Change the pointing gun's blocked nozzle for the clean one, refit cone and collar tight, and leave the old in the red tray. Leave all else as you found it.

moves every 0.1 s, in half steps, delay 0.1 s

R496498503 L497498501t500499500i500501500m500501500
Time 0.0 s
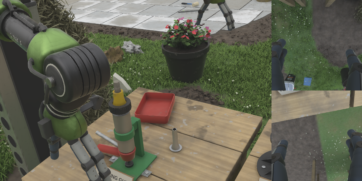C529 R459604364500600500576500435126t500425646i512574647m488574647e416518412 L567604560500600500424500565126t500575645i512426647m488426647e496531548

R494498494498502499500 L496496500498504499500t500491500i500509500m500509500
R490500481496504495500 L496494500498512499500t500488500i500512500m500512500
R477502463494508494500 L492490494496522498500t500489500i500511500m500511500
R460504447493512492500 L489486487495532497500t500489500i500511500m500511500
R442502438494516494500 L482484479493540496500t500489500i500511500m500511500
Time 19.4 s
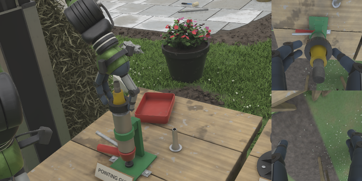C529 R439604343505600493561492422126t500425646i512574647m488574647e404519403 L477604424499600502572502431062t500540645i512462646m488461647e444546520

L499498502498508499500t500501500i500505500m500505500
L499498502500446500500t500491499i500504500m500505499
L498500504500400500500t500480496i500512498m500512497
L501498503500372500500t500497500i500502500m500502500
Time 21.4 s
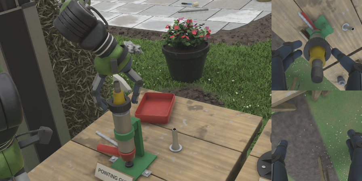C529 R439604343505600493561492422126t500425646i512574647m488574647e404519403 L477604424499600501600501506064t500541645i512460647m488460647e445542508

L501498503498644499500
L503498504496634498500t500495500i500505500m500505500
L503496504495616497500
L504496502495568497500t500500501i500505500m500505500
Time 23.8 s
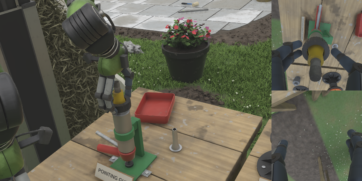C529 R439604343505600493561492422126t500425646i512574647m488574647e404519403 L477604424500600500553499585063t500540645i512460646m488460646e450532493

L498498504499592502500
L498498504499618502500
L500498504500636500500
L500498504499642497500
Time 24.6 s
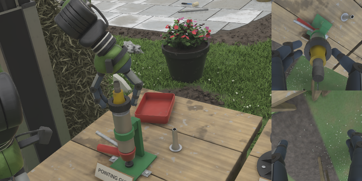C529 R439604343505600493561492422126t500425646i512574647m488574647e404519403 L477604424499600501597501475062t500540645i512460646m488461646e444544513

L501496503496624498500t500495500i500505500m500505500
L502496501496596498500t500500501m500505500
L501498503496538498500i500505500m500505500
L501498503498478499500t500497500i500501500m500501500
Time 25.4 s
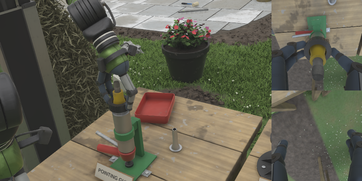C529 R439604343505600493561492422126t500425646i512574647m488574647e404519403 L477603424499600501576501436050t500537645i512470646m488469646e444546520

L500498504499354497500t500483496i500509498m500511497
L500496504502354496500t500485497i500508499m500510498
L500496504501354498500t500486498
L500496504503358499500t500489498i500506499m500508499
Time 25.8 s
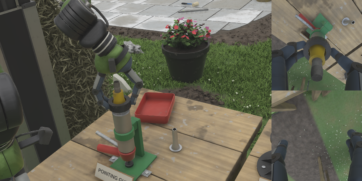C529 R439604343505600493561492422126t500425646i512574647m488574647e404519403 L477604424499600499599501512050t500536645i512469646m488469646e445542508

L499496506503374499500t500496500i500502500m500503500
L499496506503402499500t500501500i500499500m500499500
L499498506503462499500t500502500i500498500m500498500
L502498505501522498500t500503500i500497500m500497500
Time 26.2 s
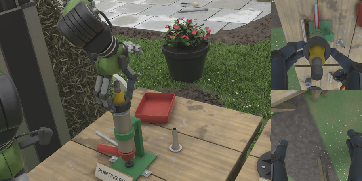C529 R439605343505600493561492422126t500425646i512574647m488574647e404519403 L477603424500600499565501576052t500537645i512468646m488467646e448534495

L500498504500580500500t500504500i500496500m500497500
L500498504500616500500t500502500m500497500
L500498504500636500500i500496500m500497500
L500498504499642497500m500497500
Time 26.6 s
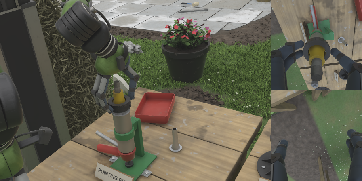C529 R439604343505600493561492422126t500425646i512574647m488574647e404519403 L477603424499600500584501555059t500540645i512464646m488464646e447537500

L501498503499644497500
L501498503498644499500i500498500
L503496504498644499500
L503496504496642498500t500496500i500504500m500504500
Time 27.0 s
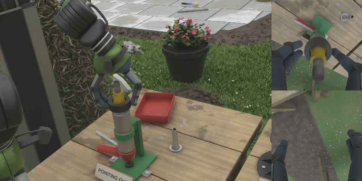C529 R439604343505600493561492422126t500425646i512574647m488574647e404519403 L477603424499600501597501475062t500540645i512462646m488461646e444544513

L503496504496624498500t500500501m500505500
L501498503496596498500i500505500m500505500
L501498503496538498500i500505500m500505500
L501498503498478499500t500492499i500504500m500504500
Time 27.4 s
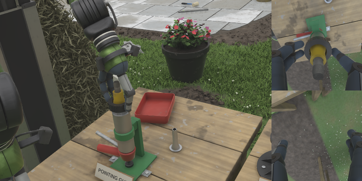C529 R439604343505600493561492422126t500425646i512574647m488574647e404519403 L477603424500600501555501417058t500540646i512465646m488465646e445547522

L501498503500420500500t500480496i500512498m500512498
L499498502500384500500t500470491i500519495m500519495
L500498504500364500500t500475493i500516496m500516496
L500498504499356497500t500479495i500513497m500513497
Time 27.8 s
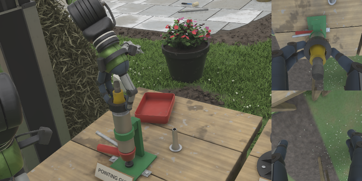C529 R439604343505600493561492422126t500425646i512574647m488574647e404519403 L477603424499600501576501436049t500536645i512469646m488470646e444546520

L500496504501354498500t500482496i500512498m500512497
L500496504502354496500t500483497i500511498m500511498
L500496504501354498500t500484497i500510498m500510498
L499496506503358499500t500489498i500507499m500508499
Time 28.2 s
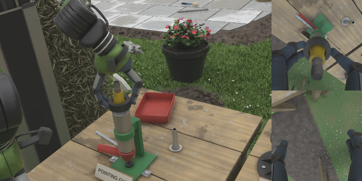C529 R439604343505600493561492422126t500425646i512574647m488574647e404519403 L477603424499600499599501512049t500536645i512469646m488469646e445541508

L501496507503374499500t500496500i500503500m500503500
L501496507503398499500t500501500i500499500m500499500
L501496507503436499500t500502500i500498500m500499500
L499498506503468499500t500503500i500497500m500498500
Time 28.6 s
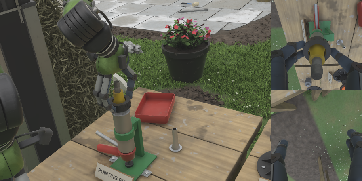C529 R439605343505600493561492422126t500425646i512574647m488574647e404519403 L477603424500600499565501576052t500537645i512468646m488468647e448534495

L500498504t500504500i500497500m500497500
L501498503500496500500t500502500i500497500
hold
Li500499500
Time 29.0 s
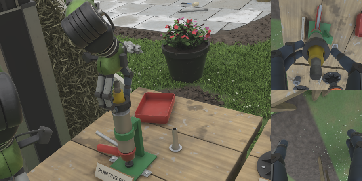C529 R439604343505600493561492422126t500425646i512574647m488574647e404519403 L477603424500600500553500585059t500540645i512464646m488464647e450532493

hold
L499498502500516500500i500498500m500498500
L498498504500540500500
L498500504500574500500i500498500m500498500
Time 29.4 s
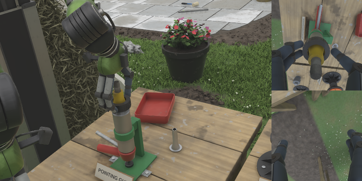C529 R439604343505600493561492422126t500425646i512574647m488574647e404519403 L477603424500600500554500584060t500540645i512463646m488463647e449532493

L500500504498606499500i500498500m500498500
L500500504498628499500
L500498504498640499500
L500496504500644500500
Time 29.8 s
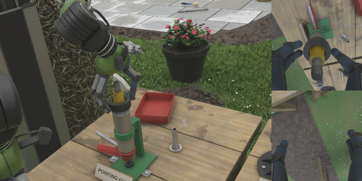C529 R439605343505600493561492422126t500425646i512574647m488574647e404519403 L477603424499600500589501546062t500540645i512461646m488461647e446538501

L502496505501644498500
L502498505499644497500
L502498505496644498500
L501498503496634498500t500495500i500505500m500505500
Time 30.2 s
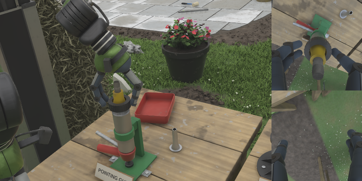C529 R439604343505600493561492422126t500425646i512574647m488574647e404519403 L477603424499600501590501456062t500540645i512461646m488461647e444546518

L502496501496614498500t500500501
Li500505500m500505500
L501498503498508499500t500501500i500505500m500505500
L501498503500446500500t500491499i500504500m500505500
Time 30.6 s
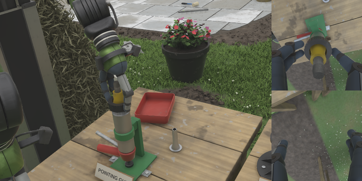C529 R439604343505600493561492422126t500425646i512574647m488574647e404519403 L477603424500600501552500414058t500540646i512465646m488465647e445547523

L500498504500400500500t500480496i500512498m500512498
L501498503500372500500t500470491i500519495m500519494
L500498504498360499500t500475493i500515496m500516495
L500498504499354497500t500479495i500512497m500514497
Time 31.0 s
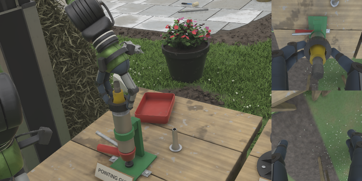C529 R439605343505600493561492422126t500425646i512574647m488574647e404519403 L477603424499600501582501443050t500536645i512470646m488469646e444546519

L500496504501354498500t500482496i500511498m500513497
L500496504501354498500t500483497i500511498m500512498
L500496504503354499500t500484497i500510498
L500496504503366499500t500492499i500505499m500506499
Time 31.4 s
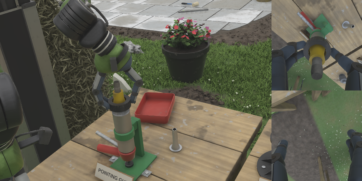C529 R439604343505600493561492422126t500425646i512574647m488574647e404519403 L477603424499600499597501523050t500536645i512469646m488468646e445541506

L499496506503384499500t500500499i500501500m500501500
L501496507503432499500t500501500i500499500m500499500
L501498507503492499500t500502500i500498500m500498500
L502498505501554498500t500504500i500496500m500497500
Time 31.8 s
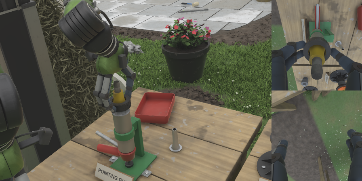C529 R439605343505600493561492422126t500425646i512574647m488574647e404519403 L477603424500600500560500580053t500537644i512467646m488466647e449534495

L500500504500600500500
L500498504500628500500t500501500m500498500
L500498504500640500500i500496500m500497500
L501498503498644499500t500500501m500497500
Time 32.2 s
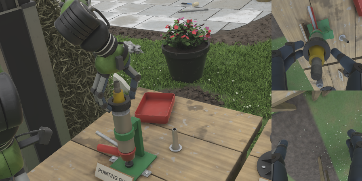C529 R439604343505600493561492422126t500425646i512574647m488574647e404519403 L477603424499600500589501546059t500540644i512465646m488464646e446538501

L501498503498644499500
L501498503498644499500
L500496504496644498500
L501496503496634498500t500495500i500505501m500505500
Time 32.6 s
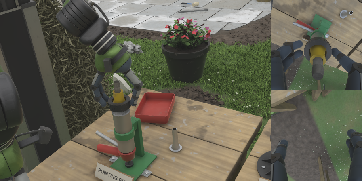C529 R439604343505600493561492422126t500425646i512574647m488574647e404519403 L477603424499600501594502465062t500540645i512461646m488461646e444545515

L503496504496614498500t500499500
L502496501496570498500m500505500
L501498503496516498500t500499500i500501500m500501500
L501498503498458499500t500491499i500505499m500505499
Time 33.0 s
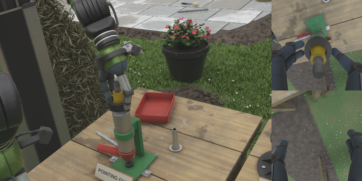C529 R439604343505600493561492422126t500425646i512574647m488574647e404519403 L477603424500600501551501414057t500540645i512466647m488465647e445547523

L498498504500414500500t500479496i500514497m500513497
L501498503500386500500t500470491i500521494m500521495
L500498504500372500500t500472492i500518495m500517496
L500498504501366498500t500480496i500512498m500512498
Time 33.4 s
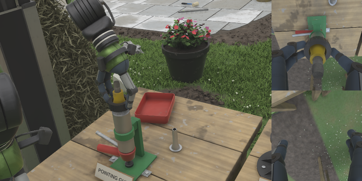C529 R439605343505600493561492422126t500425646i512574647m488574647e404519403 L477603424499600500578501437050t500536645i512469646m488470646e444546520

L500498504501366498500t500483497i500511498m500510498
L500498504502376496500t500491499i500506499m500505499
L499498506501398498500t500499500i500501500m500501500
L499498506501428498500t500501500i500499500m500499500
